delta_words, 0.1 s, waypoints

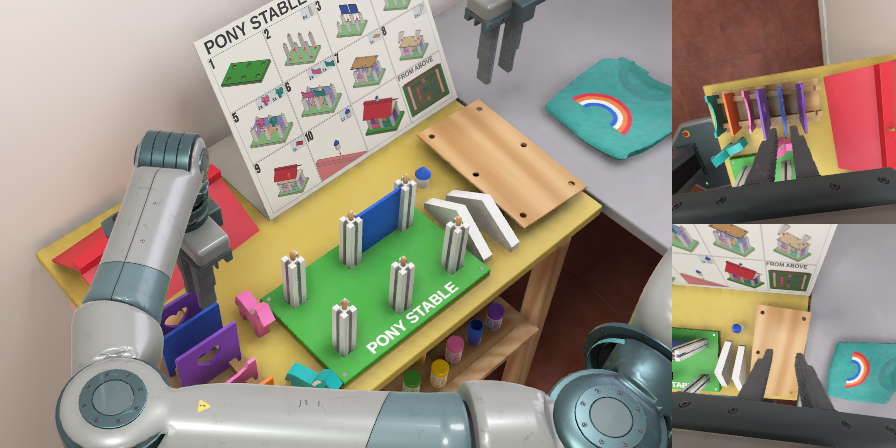R 255 994 1132, 0 100 0, 79 0 61, 37. L -189 1027 717, 1 100 0, -65 0 76, 21. Base. Camera 1908, 0 78 63, 100 0 0

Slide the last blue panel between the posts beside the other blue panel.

R right 0 tipaway 0 open 1 L left 21 down 33 near 16 tipaway 0 B500500500
